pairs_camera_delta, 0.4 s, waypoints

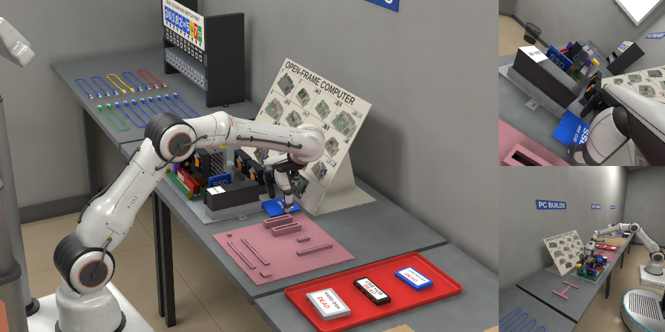R 88 100 2294, 4 85 53, -44 -46 77, 44, tips 22 21 176, 22 111 179, 9 62 106, -14 57 94, -30 55 85. Base. Camera 1888, 0 -91 -42

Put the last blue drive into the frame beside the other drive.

position x=-8 y=-6 z=+14 rotation rx=+0.1 ry=+0.0 rz=+0.0 grip=-2 thumb thumb_x=+0 thumb_y=+2 thumb_z=+0 index index_x=+0 index_y=+0 index_z=+0 middle middle_x=+0 middle_y=+0 middle_z=+0 ring ring_x=+0 ring_y=+0 ring_z=+0 little little_x=+0 little_y=+0 little_z=-1
